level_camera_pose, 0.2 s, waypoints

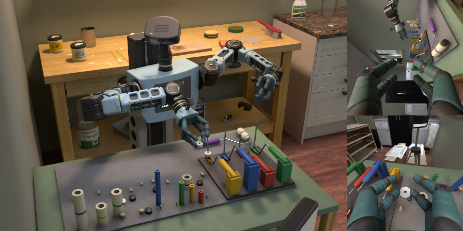R 83 769 1293, 43 45 -78, -87 0 -49, 32, tips 19 -24 131, 19 24 131, -19 18 134, -19 -18 134. L 380 773 1702, -48 1 -88, -1 100 1, 34, tips 18 26 131, 19 -25 130, -19 -25 131, -19 25 131. Base. Camera 950, -1 46 89, 100 1 0
R521692573543545422413500451032t500500500i500500500m500500500r500500500 L595693676452501412499600501034t500500500i500500500m500500500r500500500 B500500500

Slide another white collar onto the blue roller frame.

R537679592543545422412500452032m500490497r500510497 L595693676452501412499600501035 B500500501
